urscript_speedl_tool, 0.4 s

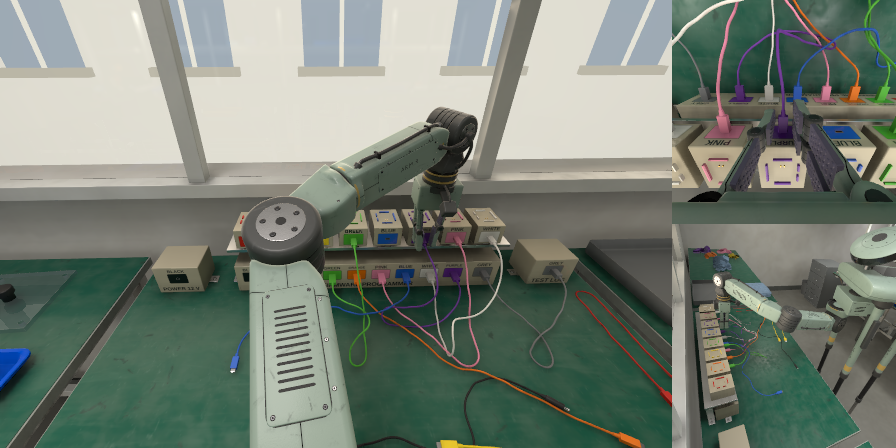R 200 403 569, -1 100 6, -100 0 -4, 22. Base. Camera 567, 0 54 84, 100 0 0

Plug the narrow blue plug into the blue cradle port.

speedl(in_tool([0.075, 0.143, -0.059, 0.05, -0.01, 0.51]), a=5)
rq_move(170)
set_base([0.000, 0.000, 0.000])
